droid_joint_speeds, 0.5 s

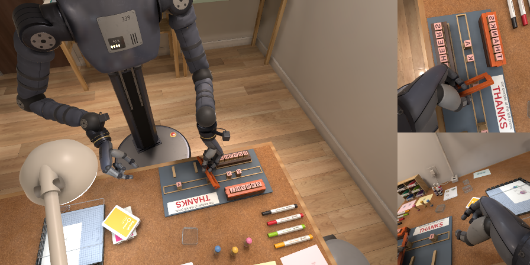R joints -18 31 -25 128 -22 -46 113, 439 -149 124, 54 61 -57, 75 -66 0, 15, tips 15 26 124, 15 67 125, 6 43 74, -10 40 66, -21 39 60. L joints 15 13 -27 99 12 -89 127, 528 107 49, 35 -63 -70, -8 -76 64, 7, tips 15 -31 124, 15 -62 125, 6 -43 74, -10 -40 66, -22 -39 60. Torso joints 734. Base. Camera 864 -123 811, -53 30 -79, 49 87 0

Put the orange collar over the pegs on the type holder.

[0.00, 0.00, 0.00, 0.00, 0.00, 0.00, 0.00, 0.85, 0.000, 0.000, 0.000, 0.000, 0.000, 0.000, 0.000, 0.000, 0.000, 0.000, 0.000, 0.000, 0.000, 0.000, 0.000, -0.02, 0.00, 0.01, 0.00, 0.01, 0.03, 0.00, 1.00, 0.000, -0.015, -0.003, 0.002, 0.015, -0.003, 0.000, -0.001, -0.003, 0.000, 0.000, -0.002, 0.002, 0.000, -0.002, 0.000, 0.000, 0.000, 0.000]
